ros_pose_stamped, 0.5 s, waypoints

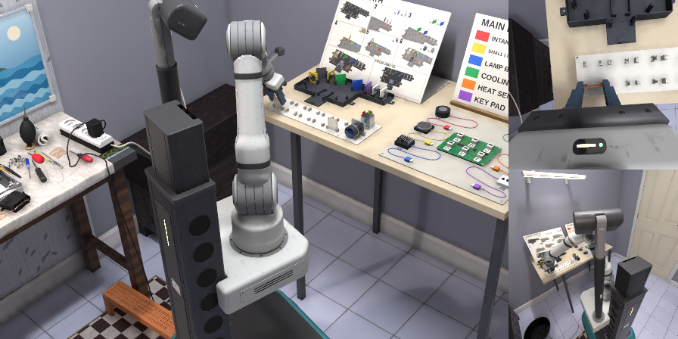R 394 380 841, 43 12 -90, 26 -97 -1, 35. Base. Camera -692 -1308 1968, 41 71 -57, 84 -54 -7
pose: {position: {x: 0.3943, y: 0.3798, z: 0.8412}, orientation: {x: -0.966, y: -0.126, z: -0.224, w: 0.033}}
gripper: {position: 0.0354}
base: {forward: 0.0000, left: 0.0000, turn_left: 0.000}

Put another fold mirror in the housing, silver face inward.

pose: {position: {x: 0.3944, y: 0.3805, z: 0.8658}, orientation: {x: -0.966, y: -0.128, z: -0.223, w: 0.031}}
gripper: {position: 0.0294}
base: {forward: 0.0000, left: 0.0000, turn_left: -0.001}
